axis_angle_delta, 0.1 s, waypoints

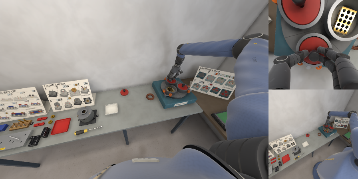R 853 -635 169, 1 0 -100, -21 98 0, 26, tips 0 -26 175, 15 22 177, -15 22 177. Base. Head -12 46. Camera 136 -26 856, 68 -14 -72, -21 -98 0

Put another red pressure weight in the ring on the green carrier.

position: -0.1 0.0 -0.2; rotation: -0.85 -0.20 0.49 0.2; gripper: 5.1; thumb: 0.0 -1.3 0.2; index: 0.0 1.4 0.1; middle: 0.0 1.4 0.1
base: 0.0 0.0 0.0
head: 0.2 0.1
